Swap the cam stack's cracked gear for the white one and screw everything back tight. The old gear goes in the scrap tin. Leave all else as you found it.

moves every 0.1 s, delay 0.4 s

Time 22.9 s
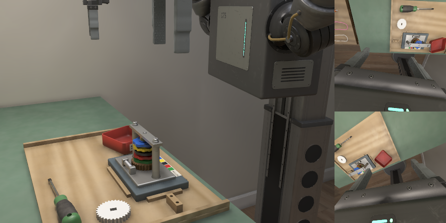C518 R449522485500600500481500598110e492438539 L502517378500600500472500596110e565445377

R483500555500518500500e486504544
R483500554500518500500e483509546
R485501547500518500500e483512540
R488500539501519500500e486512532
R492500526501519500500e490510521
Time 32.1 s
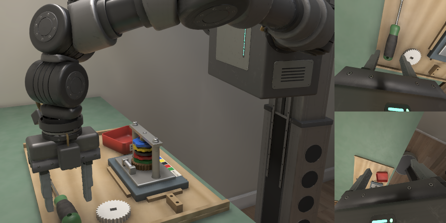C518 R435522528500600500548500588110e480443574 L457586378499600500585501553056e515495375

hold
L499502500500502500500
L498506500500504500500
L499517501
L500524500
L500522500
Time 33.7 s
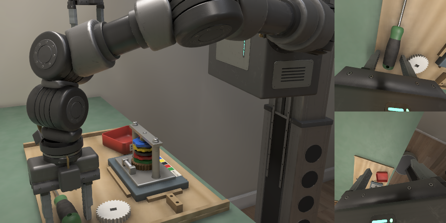C518 R435522528500600500548500588110e480443574 L456596378500600500586500550051e513501375

L500500500500500500490
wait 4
L500494500500500500506
L500487500500501500500
L498481502498507499500
L497478504494515498500
L493473507490525497500
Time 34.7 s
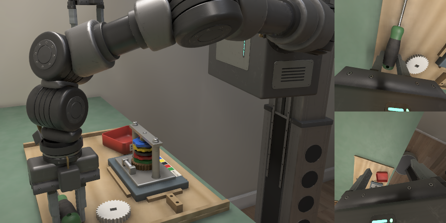C518 R435522528500600500548500588110e480443574 L456595378500600500587500550033e513501375

L491469509487532496500
L488468510485536497500
L487470510484537499500
L484473508483538502500
L481477507484539504500
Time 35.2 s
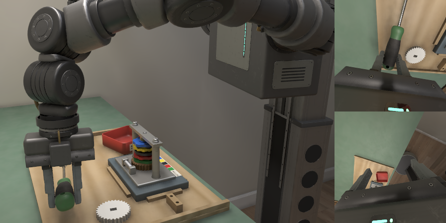C518 R435522528500600500548500588110e480443574 L454583381502599487598501520033e509491382

L479481506485539506500e508492494
L479483507487538509500e514500481
L485487509488537510500e519505473
L491490513490535511500e522507470
L497495514492529510500
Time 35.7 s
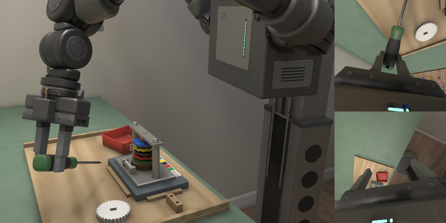C518 R435522528500600500548500588110e480443574 L445570385480591464588500452033e508480389

L501498512495521508500
L504503508498512504500
L505506505
L505506504
L506502503
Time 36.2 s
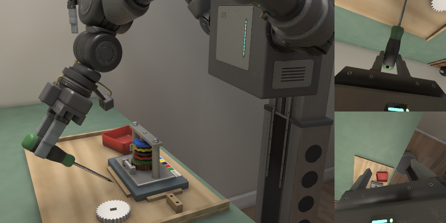C518 R435522528500600500548500588110e480443574 L441566391446579469550500413033e518483376

L508497504501500497500
L510492505503500494500
L513488507505500491500
L517486509506499489500
L520485510506499488500
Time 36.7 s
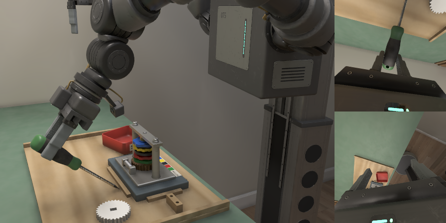C518 R435522528500600500548500588110e480443574 L443567393445579471546500411033e520483375

L521485511506500488500
L523486512507500487500
L525487512507500486500e506485504
L526489514507500486500e506483506
L527491514507500486506e505485505
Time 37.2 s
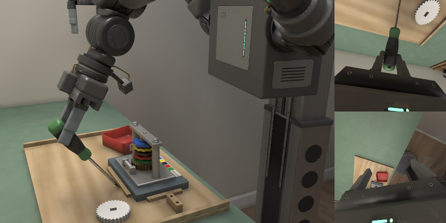C518 R435522528500600500548500588110e480443574 L452561398461590479547500412032e522477375

L527493514507500486500e504490503
L526495514507500487500
L524497513506500488500
L522498511506500489500
L517499509505500491500
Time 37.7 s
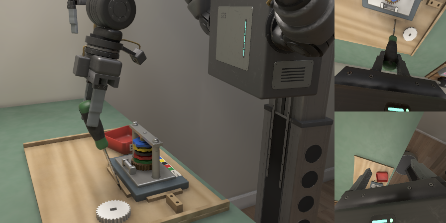C518 R435522528500600500548500588110e480443574 L465555404483598491547500412032e525469377

L511500506503500494500
L506500503502500497500
hold
hold
hold
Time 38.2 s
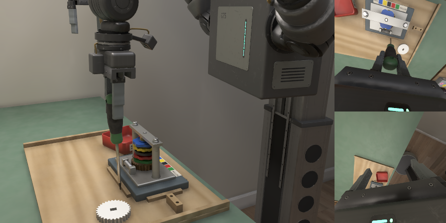C518 R435522528500600500548500588110e481443574 L475554409498600499547500412032e526469377

hold
L500498501500500499490
L500495501
L502485501
L505475501e511480506
L509467501e518471508
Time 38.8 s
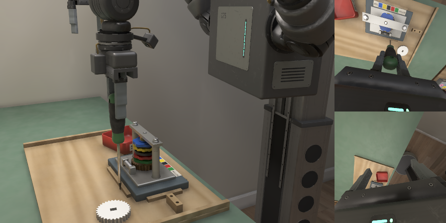C518 R435522528500600500548500588110e481443574 L475554409499600500547500412032e526469377

L514463502e521471507
L517461503e523473505
L519463502e526472507
L520464502e527474507
L523466503e527479504
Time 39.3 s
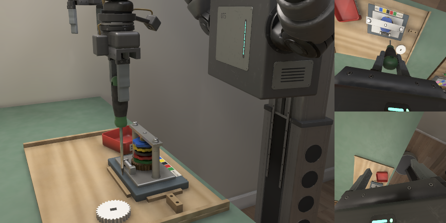C518 R435522528500600500548500588110e481443574 L479542410500600500547500412031e532459380

L526470504e526484500
L527477504e525489498
L519492502
L509505501
L502511500
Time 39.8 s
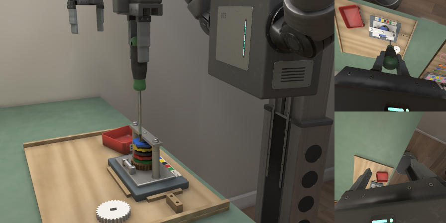C518 R435522528500600500548500588110e480443574 L490524412499600500547500412031e546447382

L499509500
hold
L501501501
hold
L500500500
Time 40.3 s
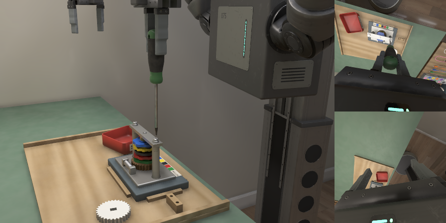C518 R434522528500600500548500588110e481443574 L495524412500600500547500412031e549448380

hold
hold
hold
hold
L501500500
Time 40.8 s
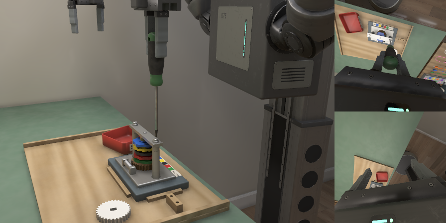C518 R435522528500600500548500588110e481443574 L495525412500600500547500412031e549448380

L501502500
L500502499
L498501499
L497500498
L496500498
L497500498
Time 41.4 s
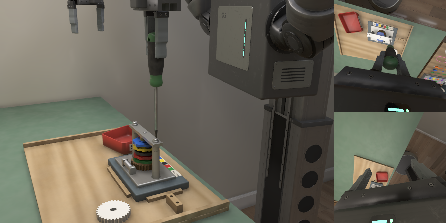C518 R435522528500600500548500588110e481443574 L495525412500600500547500412031e549448379

L497500499
L500501500499503502500
L503502501499505502500
L503502501499499502500
L501502500500492501500
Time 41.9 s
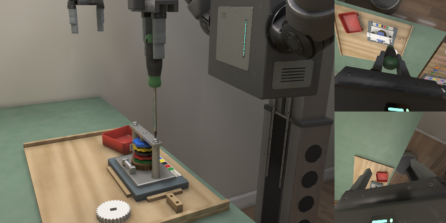C518 R435522528500600500548500588110e481443574 L494525412501600501547500412031e548449380

L500500500500492500500
hold
hold
hold
hold
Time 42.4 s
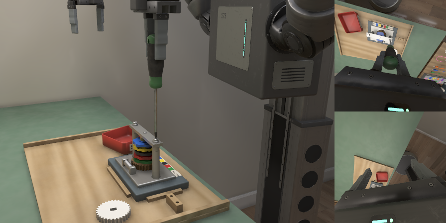C518 R435522528500600500548500588110e481443574 L495526412500600500550500413031e548449379

L500501500501492500500
L500502500501483500500
L500502501500472500500e499501499
L500502501500462500500
L499502500501450500500e502496502
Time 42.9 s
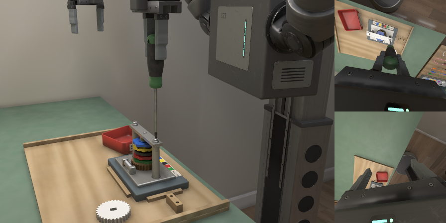C518 R435522528500600500548500588110e481443574 L495526412500600500552500414031e548449379

L499502499501442500500e503495503
L499502500501438500500
L499502500500437500500e499503498
L499502499501437500500
L499502499501436500500e499504496
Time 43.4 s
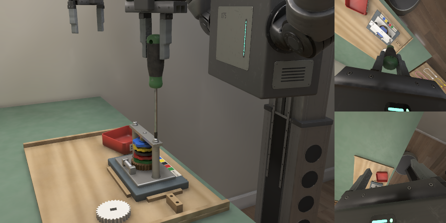C518 R435522528500600500548500588110e480443574 L495526412500600500593500463031e549448380

L500502499500436500500e502498501
L500502499500436500500e503496502
L500502499500436500500
L500502499500441500500e499503497
L500502499500462500500
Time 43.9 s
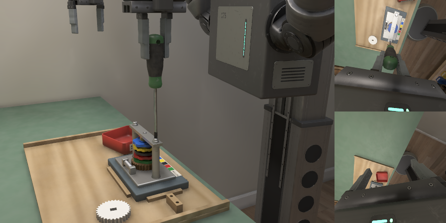C518 R435522528500600500548500588110e480443574 L494526412500600500575500567031e548448379

L500502499500484500500
hold
hold
hold
L500496499
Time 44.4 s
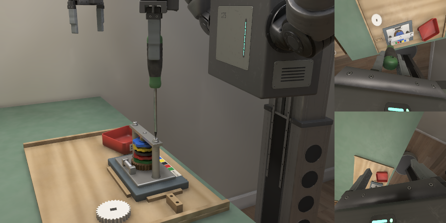C518 R435522528500600500548500588110e480443574 L494526412500600500495500600031e548449379

L500491500500503500500
L498486506500517500500
L495485512500534500500
L492488517499549500500e495487518
L491493520499557500500e494487520
L490497521500559500500e492490518
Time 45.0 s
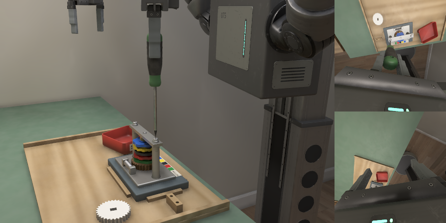C518 R435522528500600500548500588110e480443574 L494524412500600500498500600031e549447380

L490499521500561500500e490492517
L490500520500560500500e490493517
L490501520500560500500e490493517
L490502521500561500500e490494518
L490503521500561500500e490494518
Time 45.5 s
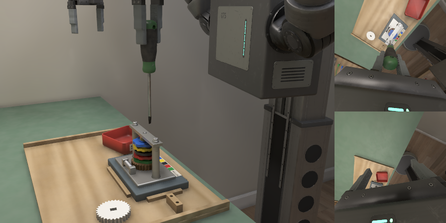C518 R435522528500600500548500588110e480443574 L490519421500600500578500563031e545442390

L491504521500561500500e488498515
L491505520500559500500e486503510
L492506516500550500500e487503509
L494506512500538500500e492501508
L497507507500522500500e495501504
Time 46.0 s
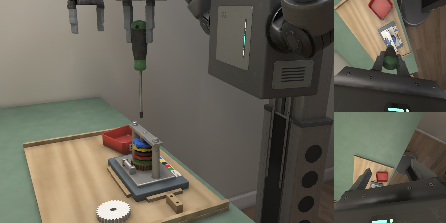C518 R435522528500600500548500588110e480443574 L485521432500600500592500461031e539439399

L500507503e497502499
L501504500
L500501499501500500500
hold
hold
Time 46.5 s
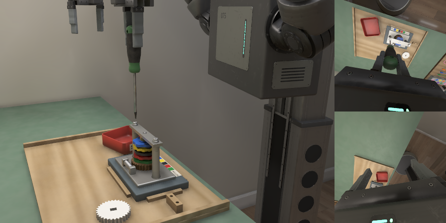C518 R435522528500600500548500588110e481443574 L481524438500600500547500412031e534440402

hold
L500501500
L500502499
L499502498
L498501498
L497500499
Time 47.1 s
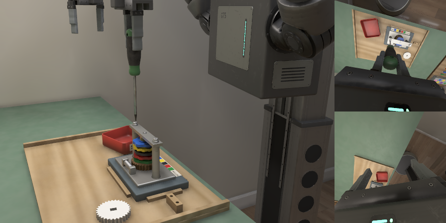C518 R435522528500600500548500588110e480443574 L481525438500600500547500412031e534440402

L496500499499500501500
L497500498
L497500498
L500501499499503502500
L503502501499505502500
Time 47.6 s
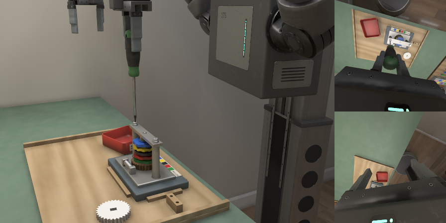C518 R435522528500600500548500588110e480443574 L481525437501600501547500412031e533441402

L503502501499499502500
L501502501499492501500
L500501500500492500500
L500501500500496500500
hold
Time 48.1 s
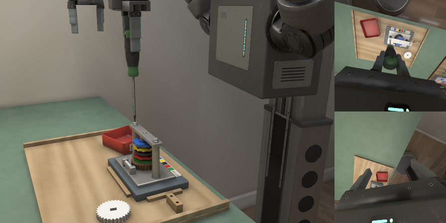C518 R435522528500600500548500588110e480443574 L481526437500600500543500410031e533441401

hold
L500501500500493500500
L499502500500483500500
L499502500500472500500
L500502500500462500500e497503497
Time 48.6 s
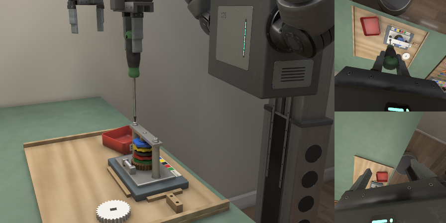C518 R435522528500600500548500588110e480443574 L481526438500600500551500414031e533441401

L500502500500450500500
L499502500500442500500
L499502499500438500500e495508495
L499502499501437500500
L500502499500437501500e496507494
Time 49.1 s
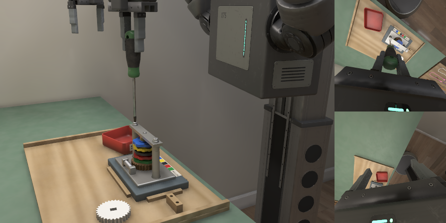C518 R435522528500600500548500588110e480443574 L481526438500600500583500445031e532443400

L500502499500436501500
L500502499500437501500e497505496
L499502499500437500500e501499501
L499502499500436500500e501499501
L500502499500441500500
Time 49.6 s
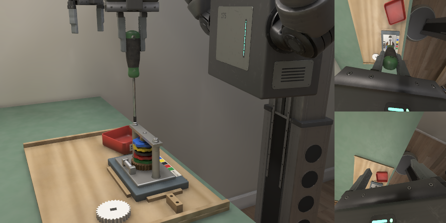C518 R435522528500600500548500588110e480443574 L481526438500600500587500549031e529446397

L500502499500462501500
L500502499500484500500
hold
hold
L500496500
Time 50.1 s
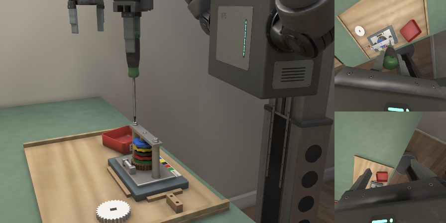C518 R435522528500600500548500588110e481443574 L481526437500600500500500600031e529447396

L498492499499502500500
L487491495500509500500
L475496491500517501500e494497512
L464505486500521501500e486502515
L459513484499522500500e479507516
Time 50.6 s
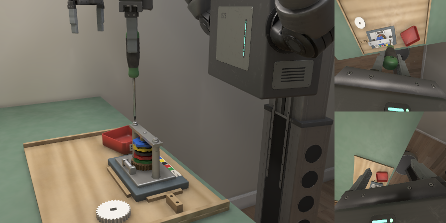C518 R435522528500600500548500588110e481443574 L481525437500600500494500600031e529447397

L458519483500522500500e475512516
L458522484500522501500
L459523484500522501500
L460524484499523501500e470524515
L460526484499523501500e469528515
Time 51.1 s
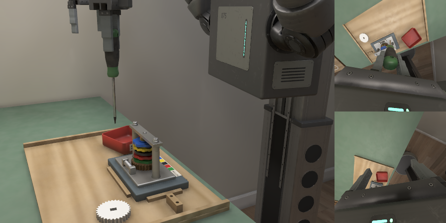C518 R435522528500600500548500588110e480443574 L465527431500600500525500597031e521449404

L462529485500522500500e470532515
L465529487500522500500e472532516
L470529489499522501500e475533514
L480525493499522501500e481529508
L489521495500521501500
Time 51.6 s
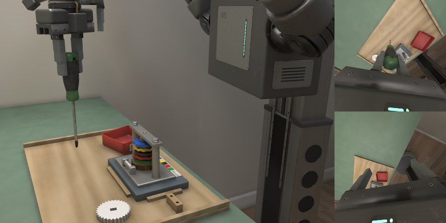C518 R435522528500600500548500588110e480443574 L445539423500600500561500580031e506462412

L495515498500514500500
L499512499
L500507501
hold
hold
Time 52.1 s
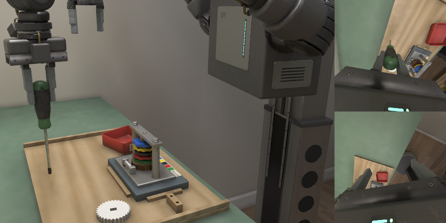C518 R434522528500600500548500588110e480443574 L433552418500600500586501552031e498474416

hold
L504501494501500500506
L508501488
L512502479
L516505472e510502473
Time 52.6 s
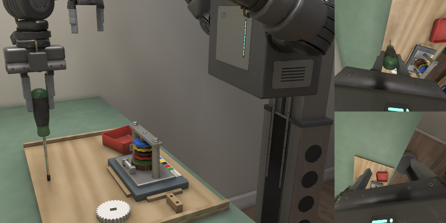C518 R435522528500600500548500588110e480443574 L433554418500600499587501550031e497475416

L519509466
L521514463
L522520461
L521524462
L520529465e513519467
